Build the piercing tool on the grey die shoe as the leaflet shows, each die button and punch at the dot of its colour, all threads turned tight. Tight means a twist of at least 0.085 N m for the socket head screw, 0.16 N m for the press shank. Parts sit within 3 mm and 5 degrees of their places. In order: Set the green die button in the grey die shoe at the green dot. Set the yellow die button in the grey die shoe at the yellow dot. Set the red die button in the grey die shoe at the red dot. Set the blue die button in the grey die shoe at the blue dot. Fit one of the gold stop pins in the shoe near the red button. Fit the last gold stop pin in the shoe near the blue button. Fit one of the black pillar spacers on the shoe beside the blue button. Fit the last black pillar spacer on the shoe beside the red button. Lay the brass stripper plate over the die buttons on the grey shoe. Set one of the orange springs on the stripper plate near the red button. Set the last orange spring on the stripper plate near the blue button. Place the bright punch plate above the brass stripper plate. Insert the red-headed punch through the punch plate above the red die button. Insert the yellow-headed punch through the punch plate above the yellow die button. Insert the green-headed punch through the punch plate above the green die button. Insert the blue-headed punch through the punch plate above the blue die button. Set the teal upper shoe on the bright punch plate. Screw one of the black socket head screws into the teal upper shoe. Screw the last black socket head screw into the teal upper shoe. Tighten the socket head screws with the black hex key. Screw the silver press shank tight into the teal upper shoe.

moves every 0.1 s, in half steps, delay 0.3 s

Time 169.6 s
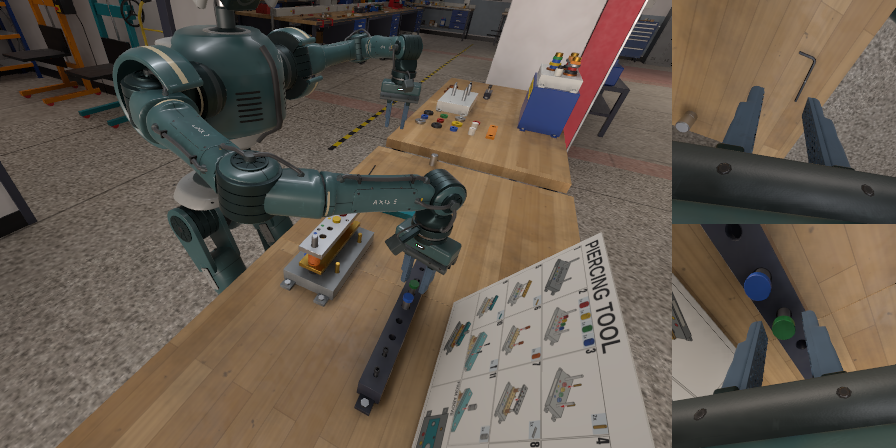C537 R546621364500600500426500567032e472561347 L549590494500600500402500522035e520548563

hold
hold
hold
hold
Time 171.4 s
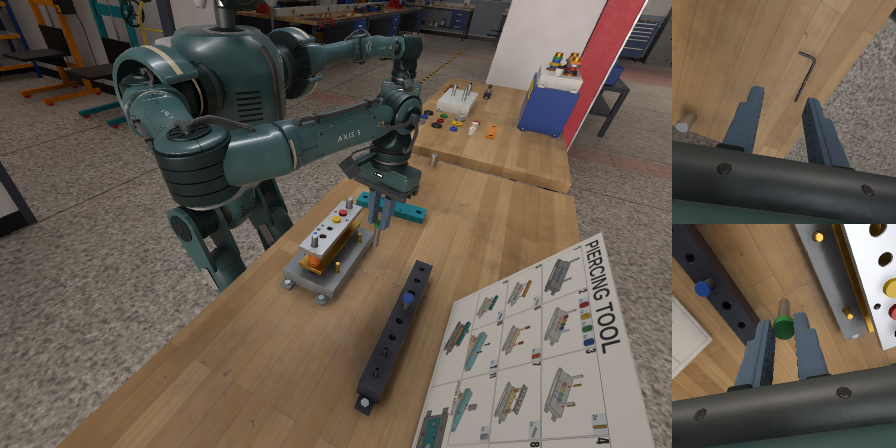C537 R523594379501600499426501567018e461548337 L549590494500600500402500522035e520548563

R439506539
R459512529
R481510515
hold
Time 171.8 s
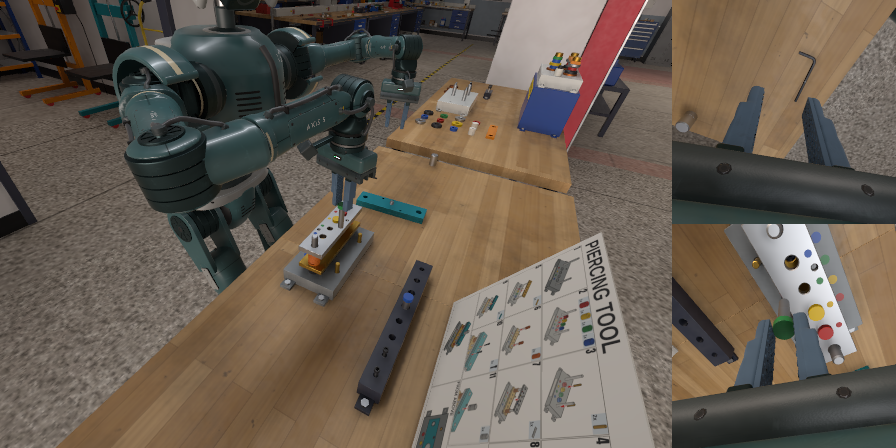C537 R506593390501600499426501567018e455548334 L549590494500600500402500522035e520548563

hold
hold
R502504499
R501508497499500503500
R501510497
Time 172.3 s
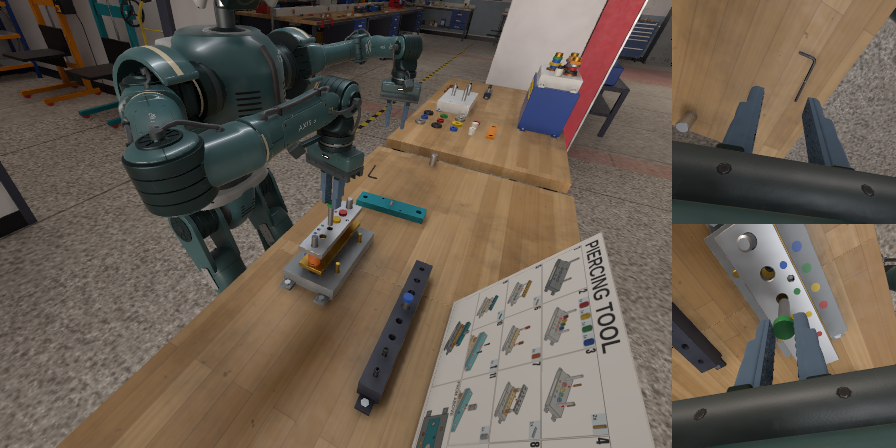C537 R502595392500600500426500567018e454549333 L549590494500600500402500522035e520548563

R501510497
R501510497
R500512500
R500512500
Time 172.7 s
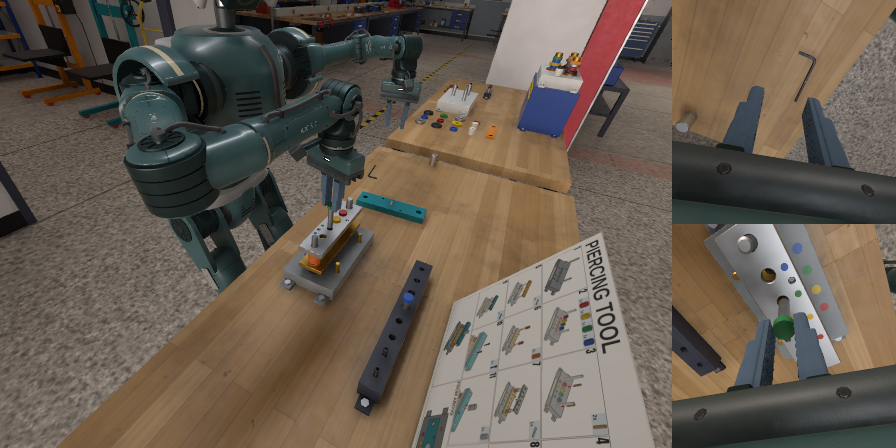C537 R502596392499600500426500567018e454550333 L549590494500600500402500522035e520548563

R500512500
R500510500
R500510500
R500512500
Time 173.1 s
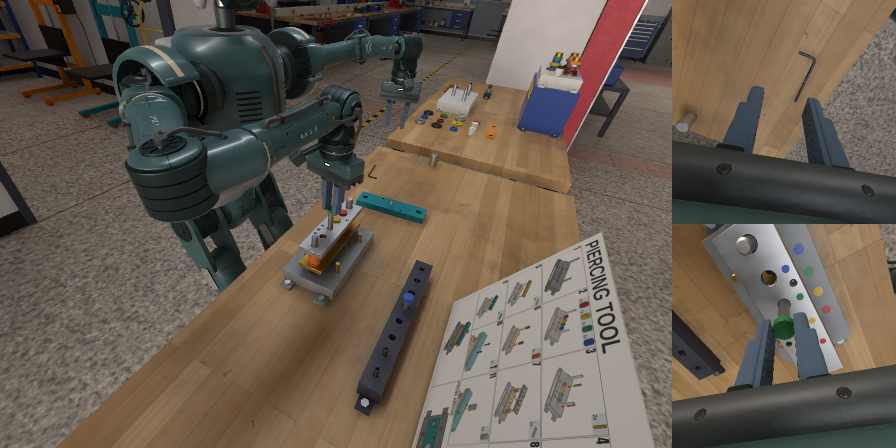C537 R502599392499600500426500567018e454551333 L549590494500600500402500522035e520548563

R500512500
R500510500
R500510500
R500512500
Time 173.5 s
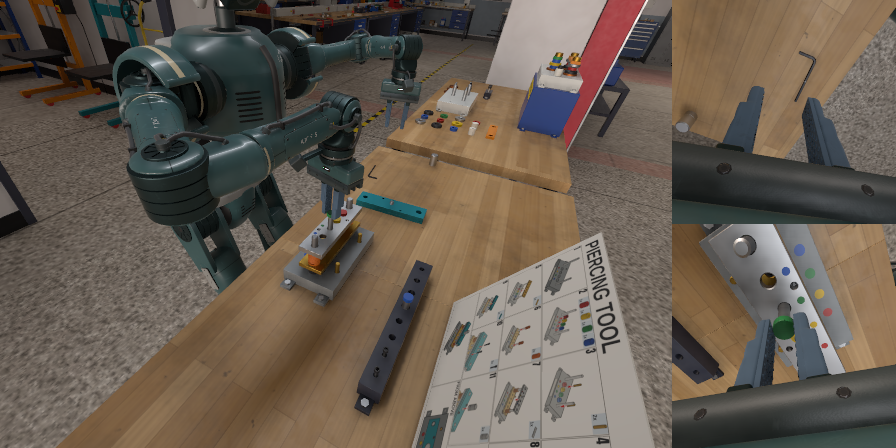C537 R502601391499600499426500567018e454552333 L549590494500600500402500522035e520548563

R500512500
R500512500
R500510500
R500510500
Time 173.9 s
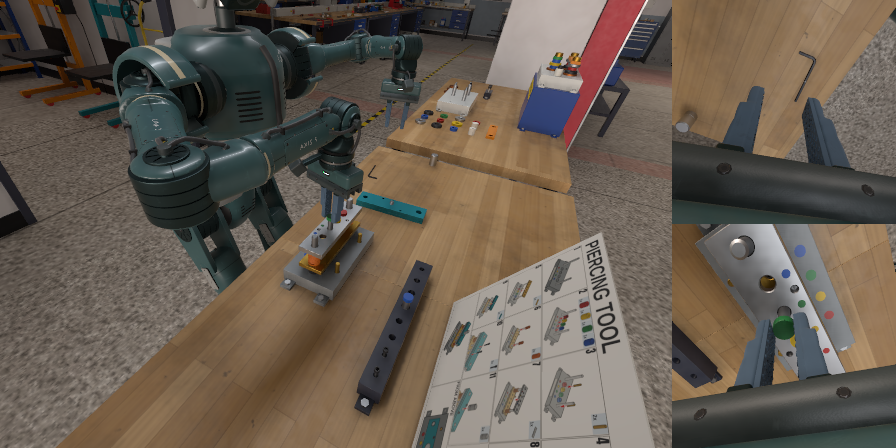C537 R502604392499600500426500567018e454554333 L549590494500600500402500522035e520548563

R500510500e500498500
R500512500
R500510500
R500512500
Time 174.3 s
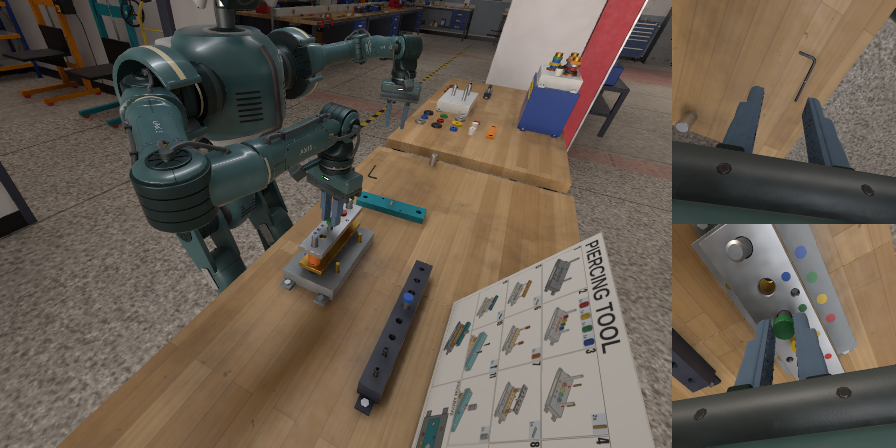C537 R502606392499600500426500567018e454555333 L549590494500600500402500522035e520548563

R500512500
R500512500
R498510501
R498506501
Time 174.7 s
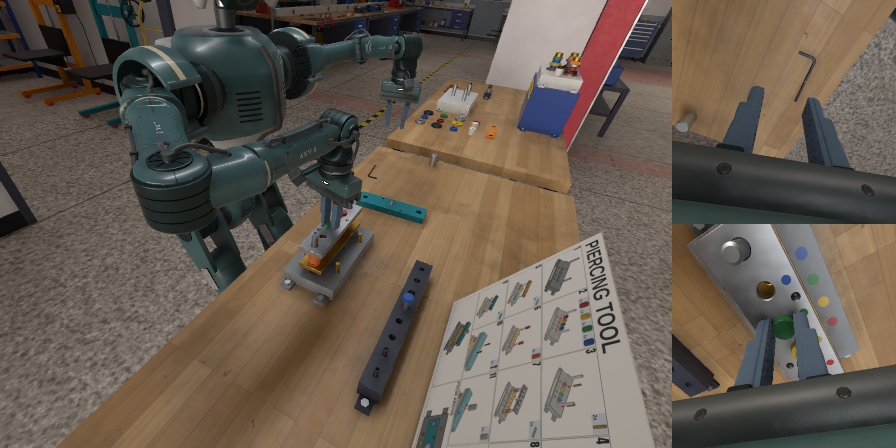C537 R502609392499600500426500567018e454555333 L549590494500600500402500522035e520548563

hold
hold
R500500500500500500500
hold
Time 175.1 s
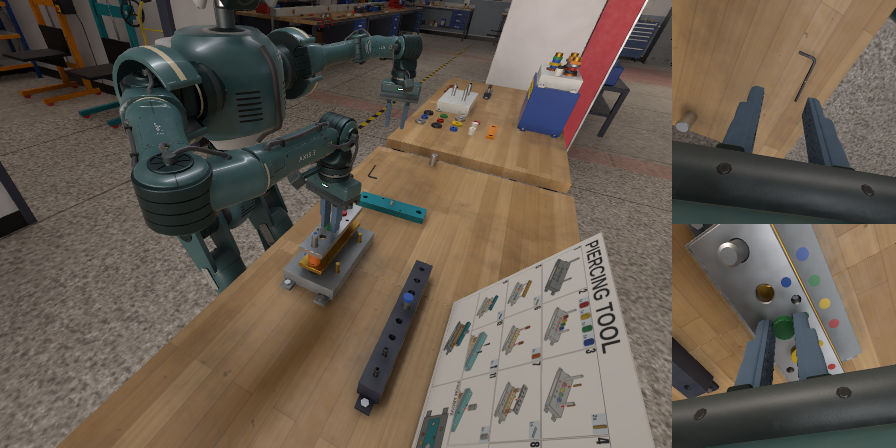C537 R502610392500600499426500567018e454556333 L549590494500600500402500522035e520548563

hold
hold
R500500500500500500510
hold
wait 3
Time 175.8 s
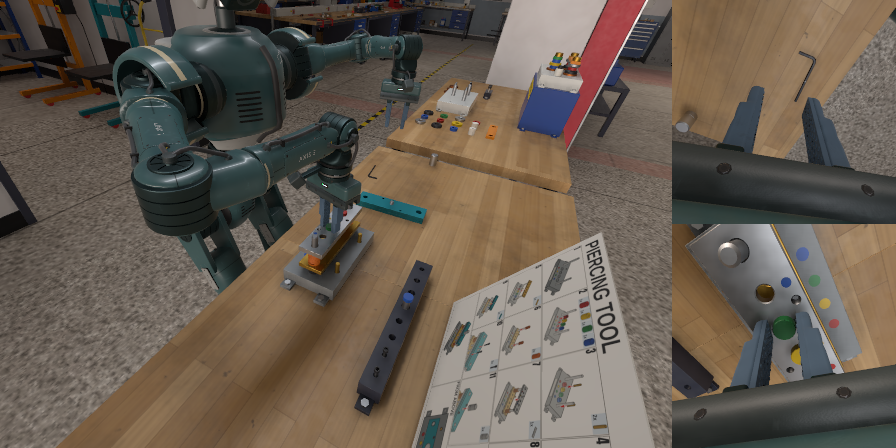C537 R502610391500600499426500567027e454556333 L549590494500600500402500522035e520548563

hold
R504492498501500502500
R509482495
R528482485
R550486471
R568492454
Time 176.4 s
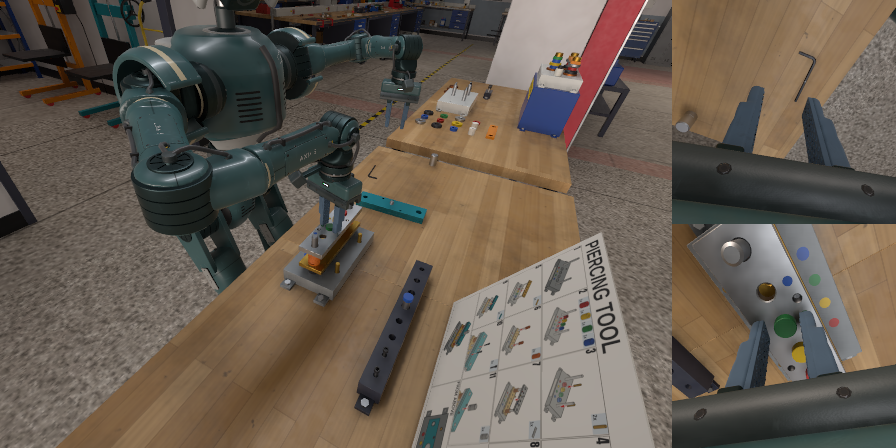C537 R503609391499600500426500567028e454556333 L549590494500600500402500522035e520548563

R577496440499500498500
R577504431
R574510426499500498503e517500511
R569518426e521500514
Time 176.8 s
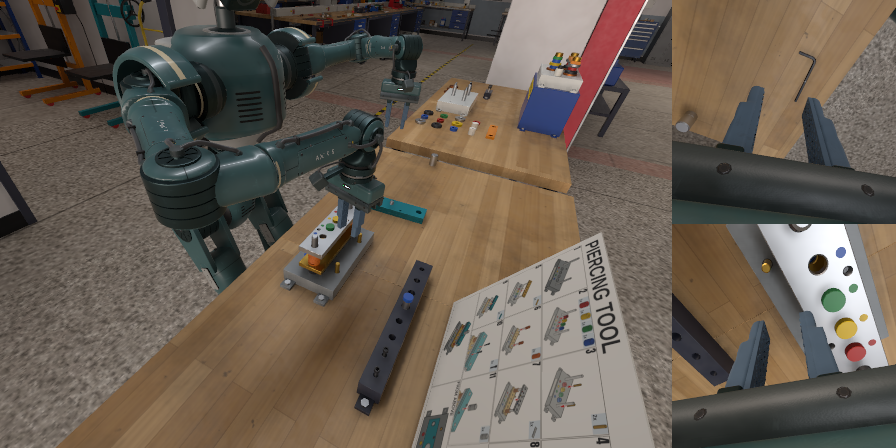C537 R514606384498600500426499567028e456554335 L549590494500600500402500522035e520548563

R566524424e518504513
R561528424
R556528431
R542528448
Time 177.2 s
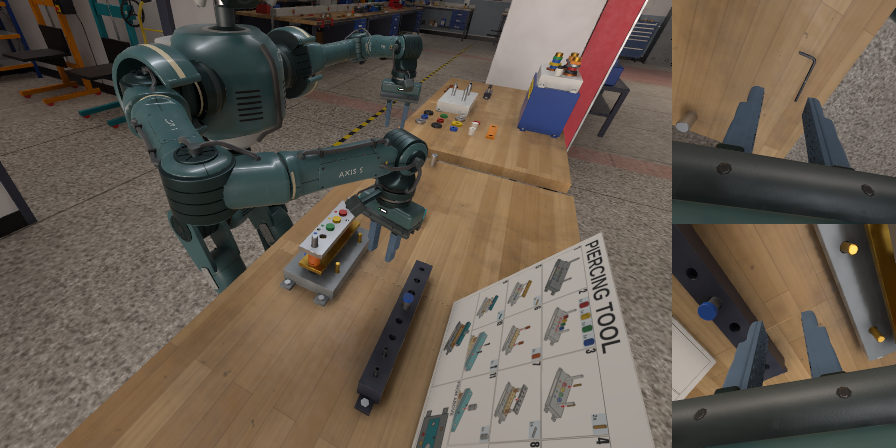C537 R530609369499600500426499567031e460554337 L548590494500600500402500522035e520547563

R526528468
R512518484
hold
hold
